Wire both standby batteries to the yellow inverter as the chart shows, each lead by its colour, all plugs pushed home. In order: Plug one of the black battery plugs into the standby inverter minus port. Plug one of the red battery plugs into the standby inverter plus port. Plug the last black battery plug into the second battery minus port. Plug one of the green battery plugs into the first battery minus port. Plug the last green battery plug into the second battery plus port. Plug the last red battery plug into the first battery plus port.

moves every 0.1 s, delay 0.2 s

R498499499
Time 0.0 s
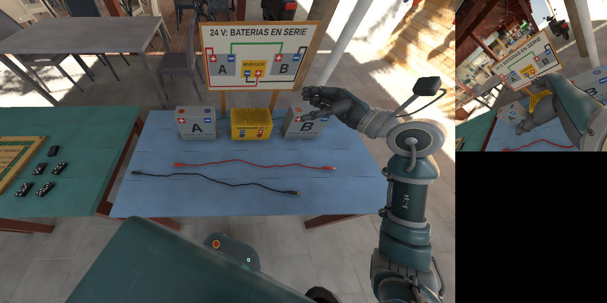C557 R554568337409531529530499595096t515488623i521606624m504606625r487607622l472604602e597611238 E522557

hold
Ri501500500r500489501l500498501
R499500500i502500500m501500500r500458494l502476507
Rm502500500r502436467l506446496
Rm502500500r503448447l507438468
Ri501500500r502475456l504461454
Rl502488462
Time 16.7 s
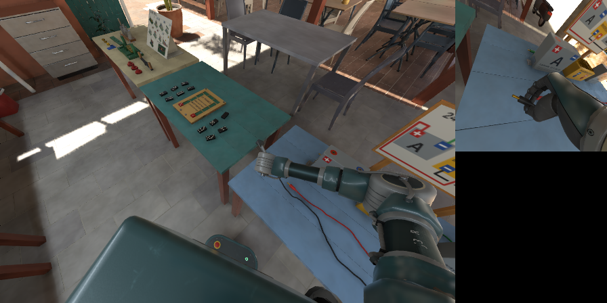C557 R562665330502600510598497519009t514532624i524557625m506555625r490542557l478542552e593585276 E522557

R546493460500530500500
R547496458500528501500
R548499457500527501500
R549501457499525501500
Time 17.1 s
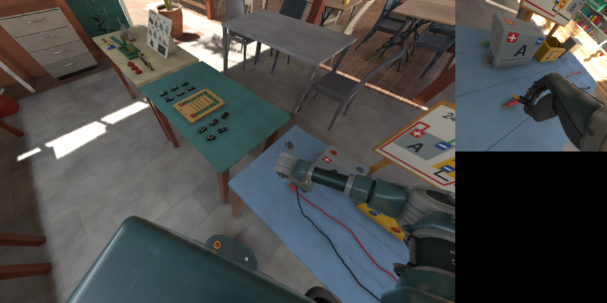C557 R581662314504600508597498476009t515532624i524557625m506555625r490542556l478542551e604581265 E522557

R548502458499522500500
R548504459500519500500
R549507459500516500500
R550509460500513500500
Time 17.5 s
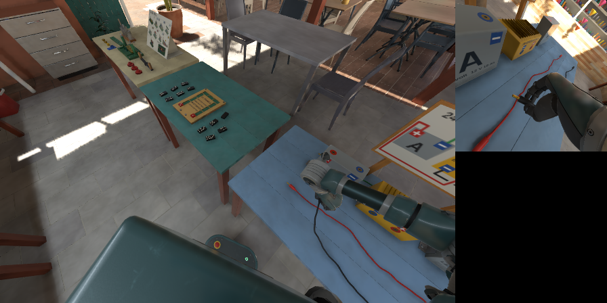C557 R602662296506600506583499444009t515532624i524557625m506555625r490542556l478542551e614578248 E522557

R549511461500511500500
R548513463500508500500
R546516467500506500500
R539518473500504500500
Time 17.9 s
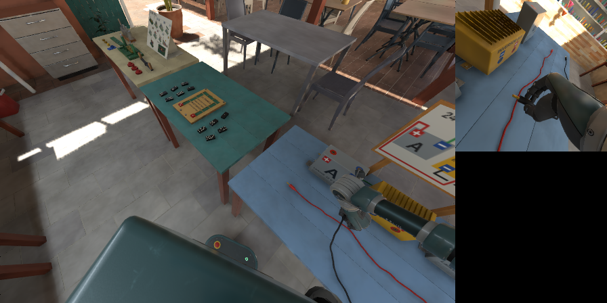C557 R623667279506600506571500430009t515532624i524557625m506555625r490542556l478542551e619574231 E522557

R531517482
R520515491
R511512497500500499500
R504507500
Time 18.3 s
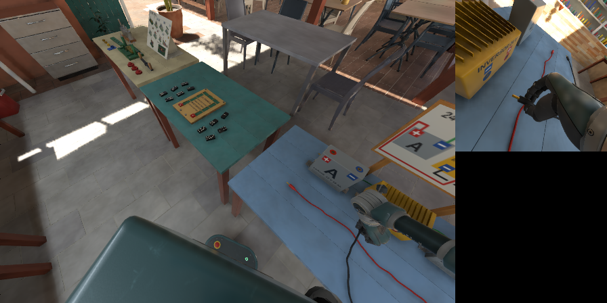C557 R639675270506600505568500426009t515532624i524557625m506555625r490542556l478542551e620573224 E522557

R500502500
hold
hold
hold
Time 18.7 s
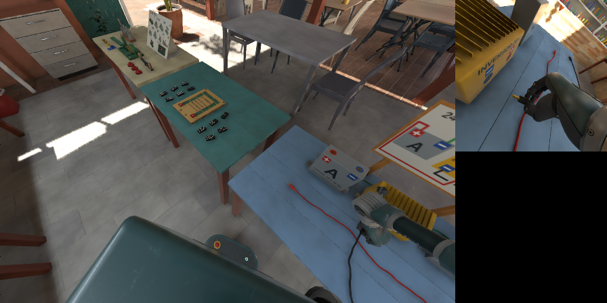C557 R641678270506600505568500426009t515532624i524557625m506555625r490542556l478542551e619575225 E522557

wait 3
R504499504500502500500
R510499509500504500500
R515499513499505501500
R516499514499505501500
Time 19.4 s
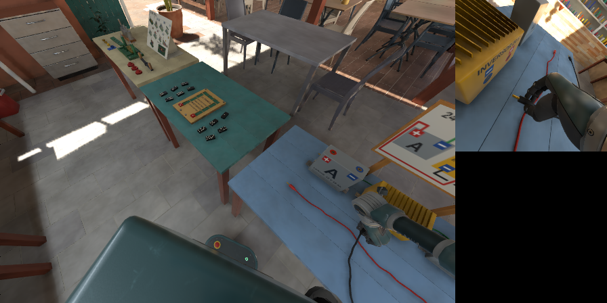C557 R642678270506600505567500426009t515532624i524557625m506555625r490542556l478542551e619575225 E522557

R515499513500504500500
R512499511
R509499508500501500500
R506498505
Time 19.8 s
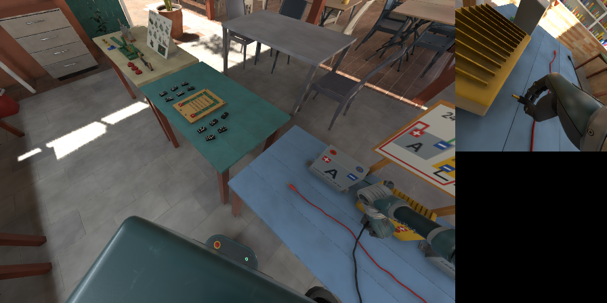C557 R649678276506600504561500421009t514532624i524557625m506555625r490542556l478542551e618577231 E522557

R503499503
R500499501
hold
hold
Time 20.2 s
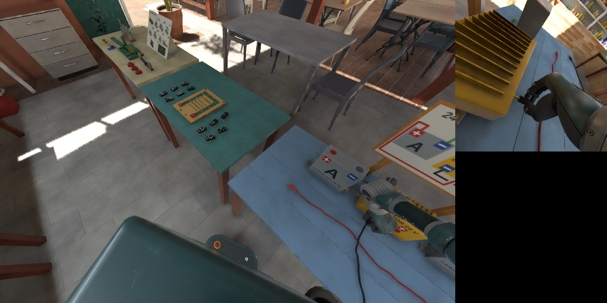C557 R652678279505600504561500421009t514532624i524557625m506555625r490542556l478542551e617578234 E522557

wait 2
R501499501
R503498502
R504498504
R504499504
